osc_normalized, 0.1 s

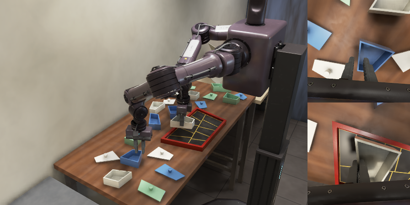R 321 100 944, 0 0 -100, 37 -93 0, 3. L 383 381 923, 0 0 -100, 92 40 0, 20. Base. Camera -284 1243 1739, 50 -73 -46, -83 -56 -1

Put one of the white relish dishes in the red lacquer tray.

[-0.002, 0.001, -0.049, 0.000, 0.000, 0.000, 1.00, 0.004, -0.001, -0.043, 0.000, 0.000, 0.000, 0.64, 0.000, 0.000, 0.000]
